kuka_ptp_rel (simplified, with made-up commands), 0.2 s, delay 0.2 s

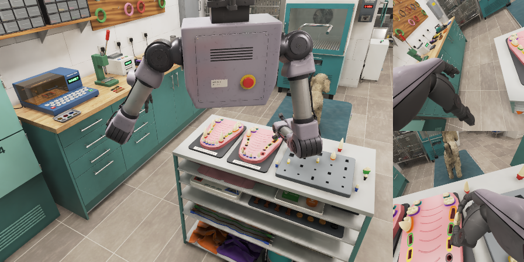R joints -22 10 98 3 -36 81, 384 -318 88, 41 54 -74, 53 -80 -29, 17, tips 16 24 109, 23 67 110, 5 44 63, -12 43 56, -28 40 51. L joints -6 35 124 25 -76 19, 445 380 298, 0 0 -100, -100 0 0, 96, tips 15 12 123, 26 -105 124, 5 -106 125, -16 -106 122, -40 -102 103. Torso joints 702. Base. Camera -872 98 922, 85 2 -52, -1 -100 -5

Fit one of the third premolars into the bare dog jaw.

R: PTP_REL {A1 1.51, A2 -1.70, A3 -4.55, A4 -5.63, A5 3.22, A6 0.52}
R: GRIP(1.4)
L: PTP_REL {A1 0.02, A2 -0.05, A3 -0.01, A4 -0.02, A5 -0.02, A6 -0.03}
